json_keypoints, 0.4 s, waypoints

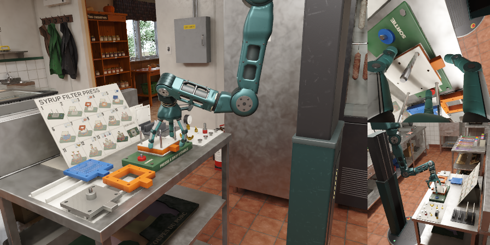R 395 62 67, 2 -1 -100, -54 84 -2, 124, tips 0 -80 153, 40 23 154, -73 42 152. Base. Camera -231 902 435, 53 -80 -27, -84 -54 -4
{"arm": {"points": [392.0, 63.0, 186.6, 434.2, 1.4, 68.0, 355.6, 122.6, 65.2], "thumb": [0.0, -80.4, 152.9], "index": [40.3, 23.2, 154.4], "middle": [-73.3, 42.3, 151.9]}, "base": [0.0, 0.0, 0.000]}

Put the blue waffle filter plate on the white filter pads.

{"arm": {"points": [394.4, 64.9, 246.9, 444.5, -5.1, 128.4, 356.4, 137.7, 125.8], "thumb": [0.0, -83.8, 152.1], "index": [73.2, 42.0, 152.1], "middle": [-72.6, 41.7, 152.5]}}
